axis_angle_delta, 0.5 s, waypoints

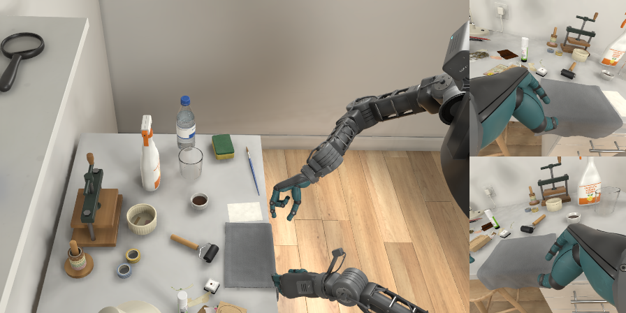R 562 21 810, 16 68 -72, 97 -23 1, 18, tips 15 24 124, 15 70 126, 6 43 74, -10 40 66. L 575 225 807, 18 -68 -72, -97 -25 0, 18, tips 15 -24 124, 15 -70 125, 7 -44 74, -10 -40 66. Base. Camera 799 1005 2061, -6 -70 -71, -100 3 5

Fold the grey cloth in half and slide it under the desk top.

right position: 5.4 1.9 -1.1; rotation: -0.69 0.11 0.71 13.6; gripper: 1.7; thumb: 0.0 0.0 0.0; index: 0.0 0.0 0.0; middle: 0.0 0.0 0.0; ring: 0.0 0.1 -0.1
left position: 5.0 -0.9 -1.0; rotation: 0.56 0.08 -0.82 16.0; gripper: 1.8; thumb: 0.0 0.0 0.0; index: 0.0 0.0 0.0; middle: 0.0 0.1 0.0; ring: 0.0 0.0 0.0
